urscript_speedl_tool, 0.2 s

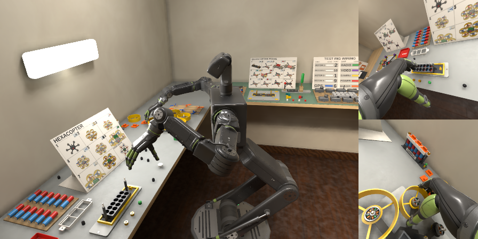R -237 723 1703, -5 99 -9, -100 -5 -3, 96, tips 14 -11 123, 21 101 126, 4 98 125, -13 93 121, -27 93 108. L -197 581 936, 0 100 1, 96 0 28, 96, tips 15 12 123, 21 -106 124, 4 -106 125, -13 -107 122, -28 -104 102. Base. Camera 1590, -3 39 92, 100 8 0

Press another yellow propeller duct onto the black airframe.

speedl(in_tool([0.000, 0.002, -0.019, 0.00, 0.00, 0.00]), a=5) # right
rq_move(42) # right
set_thumb([0.000, 0.000, 0.000]) # right
set_index([0.000, 0.000, 0.000]) # right
set_middle([0.000, 0.000, 0.000]) # right
set_ring([0.000, -0.005, 0.000]) # right
set_little([0.000, 0.000, 0.000]) # right
speedl(in_tool([0.000, 0.000, 0.000, 0.00, 0.00, 0.00]), a=5) # left
rq_move(0) # left
set_thumb([0.000, 0.000, 0.000]) # left
set_index([0.000, 0.000, 0.000]) # left
set_middle([0.000, 0.000, 0.000]) # left
set_ring([0.000, 0.000, 0.000]) # left
set_little([0.000, 0.000, 0.000]) # left
set_base([0.000, 0.000, 0.00])
